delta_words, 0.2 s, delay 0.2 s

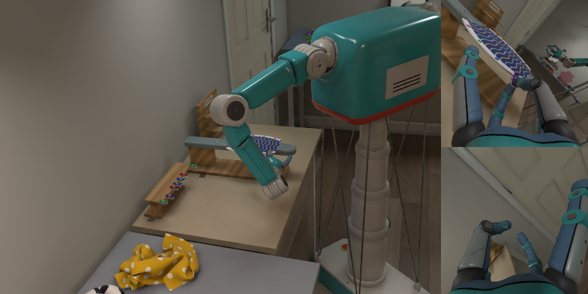R 357 742 2113, -76 9 64, 7 100 -6, 18, tips 0 -16 123, 96 0 108, 0 16 123, -92 0 112. L 85 861 1480, -1 8 100, 9 -99 8, 0, tips 0 7 122, 76 0 122, 0 -6 122, -76 0 122. Base. Camera 988, -5 48 88, 99 10 0

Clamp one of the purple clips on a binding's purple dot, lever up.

R right 0 open 1t500500500i500500500m500501500r496500496 L left 1 up 1 away 8t500477482i500500500m500532472r500500500 B500500500
